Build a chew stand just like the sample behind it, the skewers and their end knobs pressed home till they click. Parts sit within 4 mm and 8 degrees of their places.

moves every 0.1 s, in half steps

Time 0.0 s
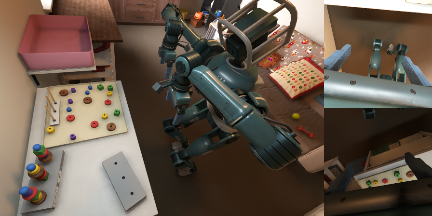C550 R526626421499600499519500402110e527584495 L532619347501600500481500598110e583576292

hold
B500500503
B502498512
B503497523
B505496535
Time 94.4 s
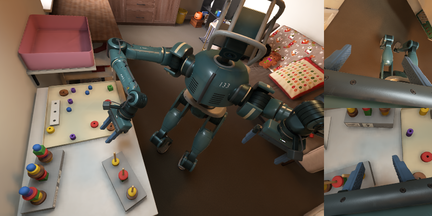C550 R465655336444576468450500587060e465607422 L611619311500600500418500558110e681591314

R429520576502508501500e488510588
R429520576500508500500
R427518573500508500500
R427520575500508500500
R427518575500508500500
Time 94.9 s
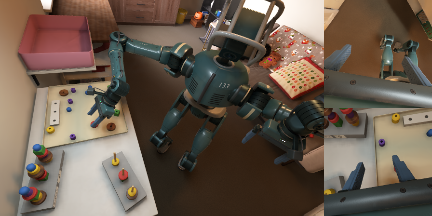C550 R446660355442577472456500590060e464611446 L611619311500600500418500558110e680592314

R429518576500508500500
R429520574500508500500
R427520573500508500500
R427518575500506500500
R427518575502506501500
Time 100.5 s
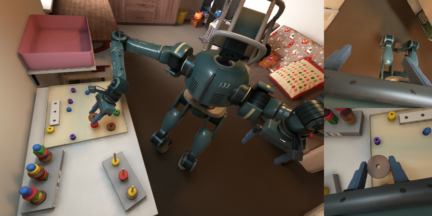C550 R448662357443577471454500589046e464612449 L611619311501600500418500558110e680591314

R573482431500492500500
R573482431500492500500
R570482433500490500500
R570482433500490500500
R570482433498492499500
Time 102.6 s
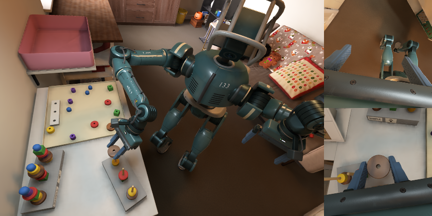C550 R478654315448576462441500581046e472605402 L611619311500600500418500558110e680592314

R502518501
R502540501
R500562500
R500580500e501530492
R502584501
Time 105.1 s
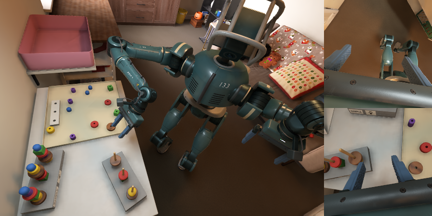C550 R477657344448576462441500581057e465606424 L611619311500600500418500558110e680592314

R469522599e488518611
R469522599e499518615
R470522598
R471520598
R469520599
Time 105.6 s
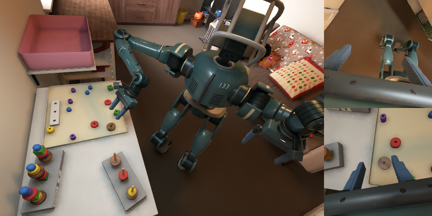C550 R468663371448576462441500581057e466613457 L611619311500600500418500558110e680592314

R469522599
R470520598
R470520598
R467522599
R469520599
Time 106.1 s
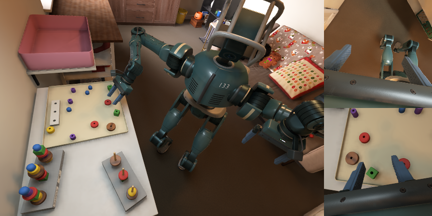C550 R460669396448576462441500581057e486621492 L611619311500600500418500558110e680592314

R471518600
R471520600
R469520599500502500500e605500555
R470522598e594494540
R470526596e577480527
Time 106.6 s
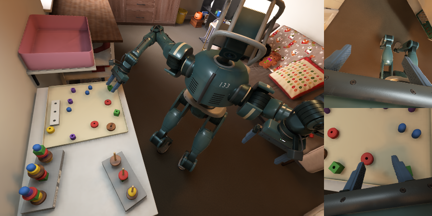C550 R451675426447576462442500581057e515621510 L611619311500600500418500558110e680591314

R472530590e551452517 Le498500499
R481532561e519448505
R490532533e498464499
R495522513
hold
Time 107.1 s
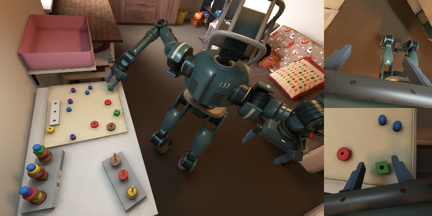C550 R447682438447576462442500581057e521612512 L611619311500600500418500558110e680592314

hold
hold
R497516503500500500483
R496534505
R498538506
R499532502
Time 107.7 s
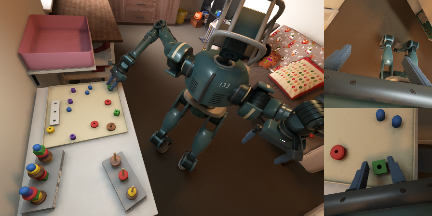C550 R446688439447576462442500581040e519614512 L611619311500600500418500558110e680592314

R500524500
R501516498
R502508501e500510500
Re502506501
hold
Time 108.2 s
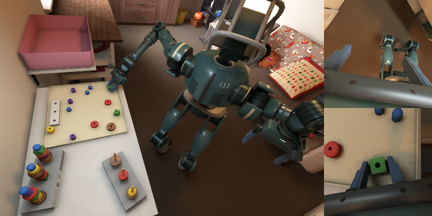C550 R446692439447576463442500581040e519617512 L611619311500600500418500558110e680592314

R500500500
R500500500500500500460
hold
hold
hold
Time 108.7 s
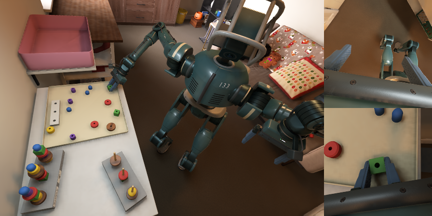C550 R446692439447576463442500581028e519617512 L611619311500600500418500558110e680592314

R500496500
R500472500
R500448496e506468500
R502436473e500478500
R503436446e482500495
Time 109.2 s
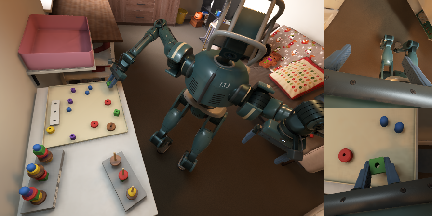C550 R447680435447576463442500581027e519612512 L611619311500600500418500558110e680592314

R506454421e449520481
R507474402e423528473
R507484396e405524458
R512484395e405520447
R516484397
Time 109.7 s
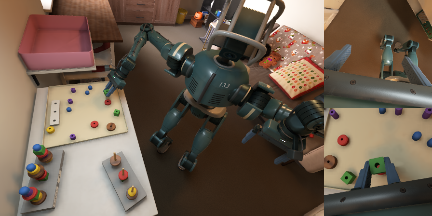C550 R450673408447576463442500581027e498618502 L611619311500600500418500558110e680592314

R519484398
R524484398
R527482399
R533484401
R537484403
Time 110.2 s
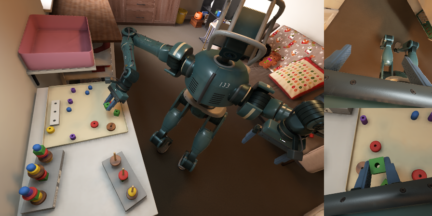C550 R456669382447576463442500581027e474617477 L611619311500600500418500558110e680591314

R540484406500498500500
R544482406
R548482407e469484377 Le500502500
R552484408
R551482410
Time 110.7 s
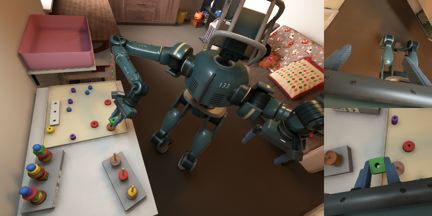C550 R471664354447576462441500581027e464614443 L611619311501600500418500558110e680592314

R551484410
R551484410
R552482408
R552482408
R551482410e535488402
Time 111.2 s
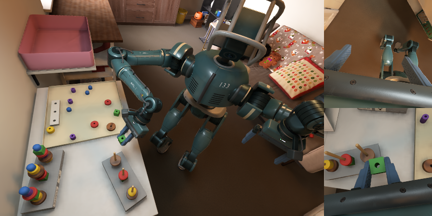C550 R485659328448577463441500581027e468612411 L611619311501600500418500558110e680592314

R551482410e542488407
R552482408e548488411
R552484408
R549484410
R550482412
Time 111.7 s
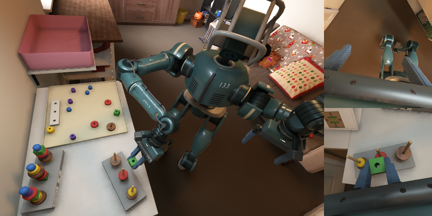C550 R500654303448577463442499581027e483609387 L611619311501600500418500558110e680592314

R549484416
R536488432
R523492455
R510496478
hold
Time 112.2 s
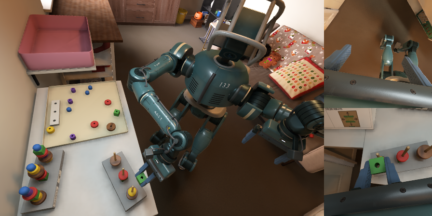C550 R508652290448576462441500581027e496609374 L611619311500600500418500558110e680592314

R500500500
hold
R497500497
R483502487
R469506480
R467506479
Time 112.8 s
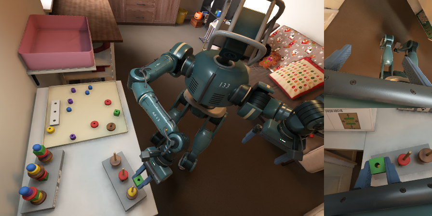C550 R504652288448577462441500581027e496610374 L611619311500600500418500558110e680592314

R475506482
R487506489
R497508497
R500512500
R499518502
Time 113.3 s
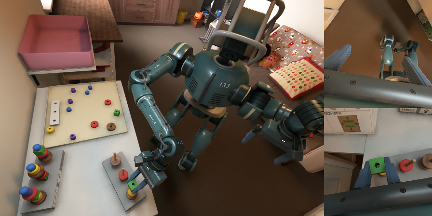C550 R501654285448576462441500581027e497612374 L611619311500600500418500558110e680592314

R499536502
R500554500
R500566500e503528497
R500570500e503530499
R500554500e503526499
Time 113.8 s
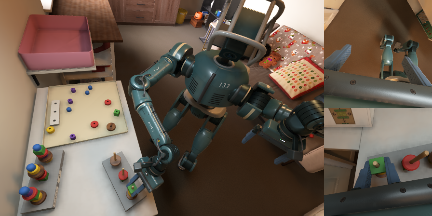C550 R501669285448576462441500581027e497619373 L611619311500600500418500558110e680592314

R502534501e502516501
R502514501
hold
hold
hold
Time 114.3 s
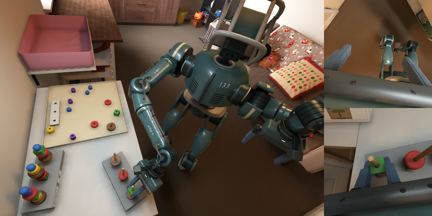C550 R501674285448576462441500581027e498621373 L611619311500600500418500558110e680592314

R500500500500500500510
hold
hold
hold
R500494500
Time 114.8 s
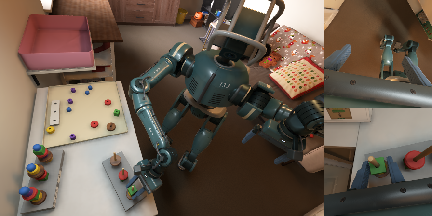C550 R501674285448576462441500581037e498621373 L611619311500600500418500558110e680592314

R507474505
R513448511
R518428515
R517420523
R495432541500502500500
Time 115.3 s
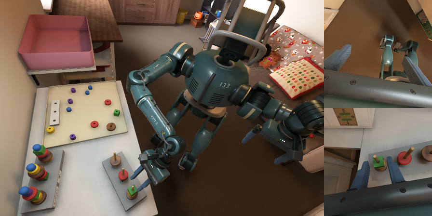C550 R504659289448576462441500581037e495613375 L611619311500600500418500558110e680592314

R465452559
R441474570501504498500
R431492574503504499500e438486567
R429500576502504501500
R427500575500504500500
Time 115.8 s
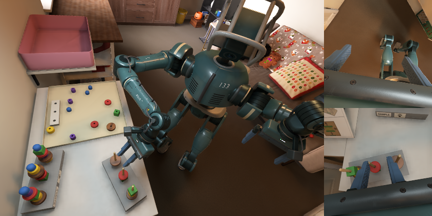C550 R487652310447576463444500583037e479608392 L611619311500600500418500558110e680592314

R427500575500506500500
R429500576
R429502576502504501500
R429506574
R429512574501504498500
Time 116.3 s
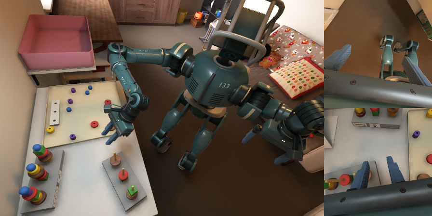C550 R467653330445576465447500585037e467610415 L611619311500600500418500558110e680592314

R429518574501506498500e481508585
R429522574e488508583
R430524572500504500500e492510589
R432526573500504500500
R430522572
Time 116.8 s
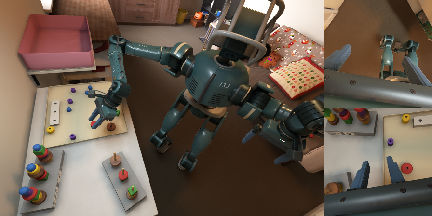C550 R447659351444576467450500587037e463613440 L611619311500600500418500558110e680592314

R432524573502504501500
R432526573
R430526572500504500500
R429524574500504500500
R430524572500504500500
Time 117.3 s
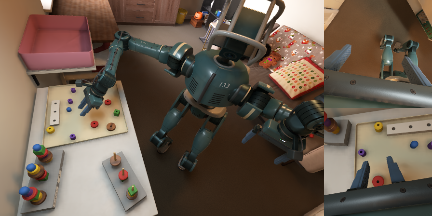C550 R428666371443577470453500588037e467617460 L611619311500600500418500558110e680592314

R432524573500504500500
R432524573500504500500
R432524573499504502500
R432526573499504502500
R430526572500504500500
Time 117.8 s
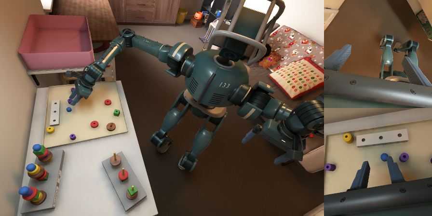C550 R408673391442576472456500590037e472618473 L611619311500600500418500558110e680592314

R433528571500504500500
R439532565500504500500
R460534545
R479534522
R493520508
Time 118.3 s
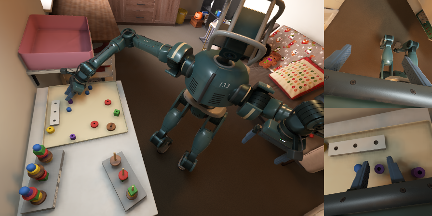C550 R397681403442576473458500591037e473619475 L611619311500600500418500558110e680592314

hold
hold
hold
R504518495
R505536491
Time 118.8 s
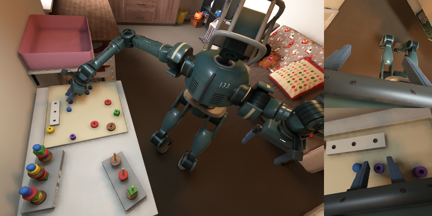C550 R397685403441576473458500591037e473619475 L611619311500600500418500558110e680592314

R504540495
R503534499
R500524500
R500516500
hold
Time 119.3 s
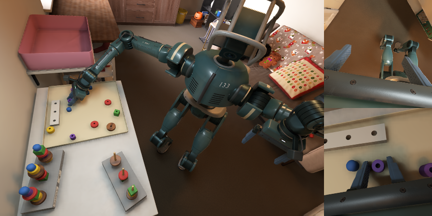C550 R397692402441576473458500591037e472620472 L611619311500600500418500558110e680592314

hold
R500502500
hold
R500502500500500500463
hold
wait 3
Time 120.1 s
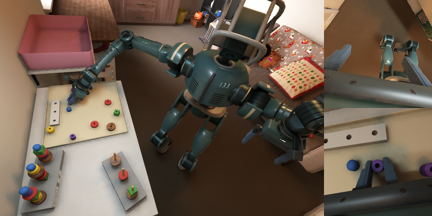C550 R397692402441576473458500591023e472620472 L611619311500600500418500558110e680592314

hold
R499498502
R500474500
R502446494
R518430481
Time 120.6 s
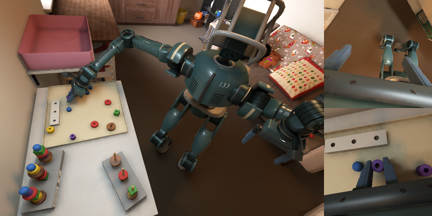C550 R398684402441576473458500591023e472619474 L611619311500600500418500558110e680592314

R536432462500498500500
R554448443500496500500
R566468433
R573476427500496500500e485494473
R573478425500494500500e483492466 Le501496503
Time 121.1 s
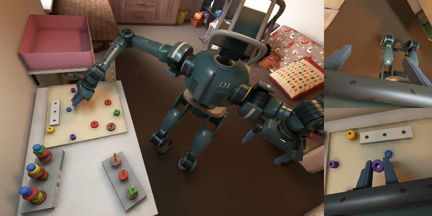C550 R415672385442576471455500589023e471618472 L611619311500600500418500558110e680591314

R573478427e481494459
R571478426501496498500e481498454
R573478427501496498500e479496449
R573478427500496500500e482494440
R573476427500496500500e482490433
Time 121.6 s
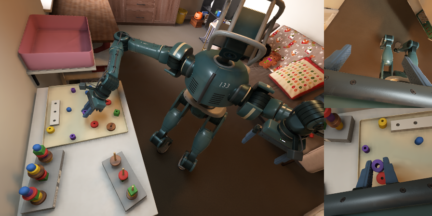C550 R436666364443576469452500588023e466616458 L611619311500600500418500558110e681591314

R573478427500494500500e485488432
R573478427500494500500
R573478427500496500500
R573476427500496500500
R573476427500496500500
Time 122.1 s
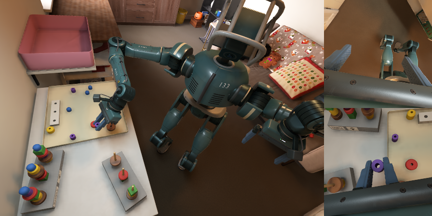C550 R456660344445576467448500585023e463614436 L611619311500600500418500558110e680591314

R573476427500496500500
R571478426500496500500e515480409
R573478427500494500500
R573478427498494499500
R573482427498496499500
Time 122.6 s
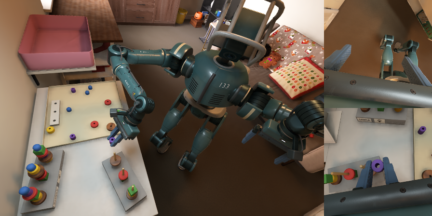C550 R477653324446576464444500583023e468609411 L611619311501600500418500558110e680591314

R573488425500496500500
R575494426500496500500
R571496431500496500500
R555498446500496500500
R535500464498496499500
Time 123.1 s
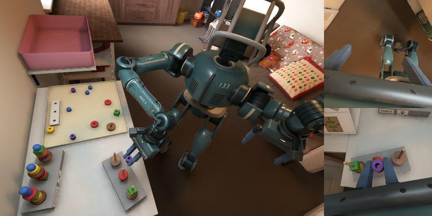C550 R495652306448577463442499581023e480609389 L611619311500600500418500558110e680591314

R517500483
R504500495
hold
hold
R485502490
R470506478
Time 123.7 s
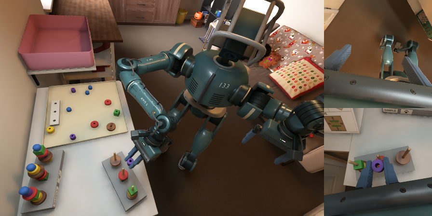C550 R495652304448576462441500581023e482609388 L611619311500600500418500558110e680591314

R468508477
R476506484
R488506493
R497510497
R498512499
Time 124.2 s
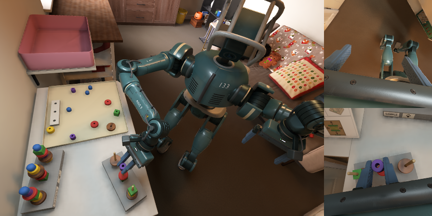C550 R490654300448577462441500581023e482611387 L611619311500600500418500558110e680591314

R500518500e501500498
R500534500
R502550501
R499564502
R500566500
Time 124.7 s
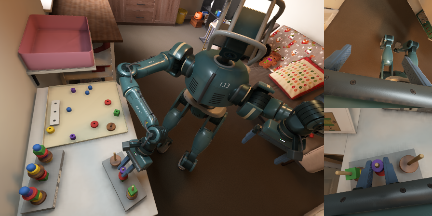C550 R490665300448576462441500581023e482615387 L611619311500600500418500558110e681591314

R500552500
R500532500
R500512500
R502504501
hold
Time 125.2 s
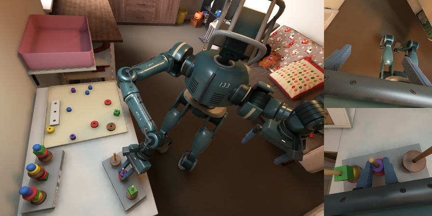C550 R490673300448576462441500581023e482620386 L611619311500600500418500558110e681591314

hold
R500500500502500501513
hold
R500500500500500500500
hold
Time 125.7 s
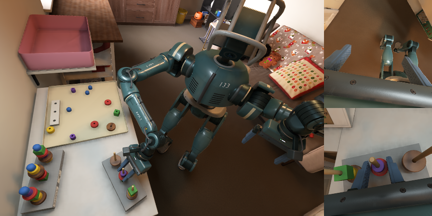C550 R490673300448576462441500581036e483620386 L611619311500600500418500558110e681591314

R499496502
R506474507
R515448510
R520428516
R517420523
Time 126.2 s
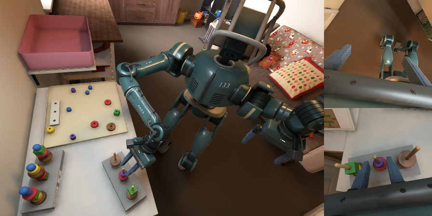C550 R493663303448576462441500581036e482615387 L611619311500600500418500558110e681591314

R494432543500504500500
R468454563500506500500e466470551
R446478574500506500500
R436494578500506500500
R434504578501506498500
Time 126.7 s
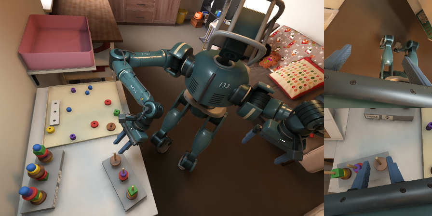C550 R483652320446576464444500583036e472609403 L611619311500600500418500558110e681591314

R434510578503506499500
R436516578502508501500
R436518578500508500500
R434520578500506500500
R434520578502506501500e489504590
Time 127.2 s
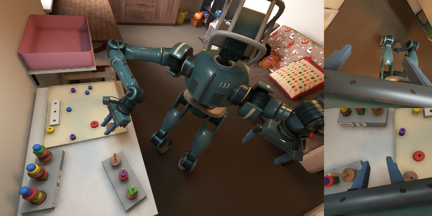C550 R463657343444576468450500587036e464612428 L611619311500600500418500558110e681591314

R437520577502508501500
R437518577500508500500
R436520578500506500500
R435518576500506500500
R437518577500506500500
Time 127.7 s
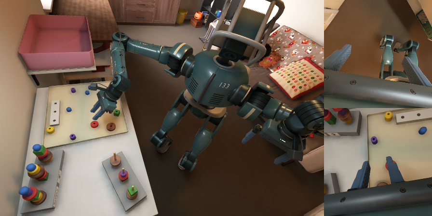C550 R445662365442576471456500590036e465615452 L611619311500600500418500558110e680591314

R437518577500506500500
R437518577500506500500
R434520578500506500500
R434520578500508500500
R437518577500508500500
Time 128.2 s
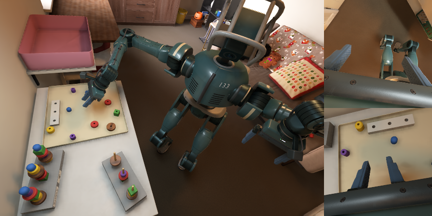C550 R427668386441577475461500592036e472618472 L611619311500600500418500558110e680591314

R437518577502506501500
R436518578502506501500
R437518577500506500500
R435518576500506500500
R436520578500508500500
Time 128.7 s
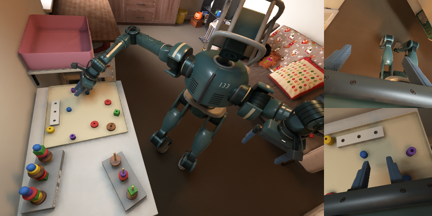C550 R408673408439577479467500594036e478618483 L611619311500600500418500558110e680591314

R437520577499508502500
R439522575500506500500
R444528569500506500500
R461532547
R480532525
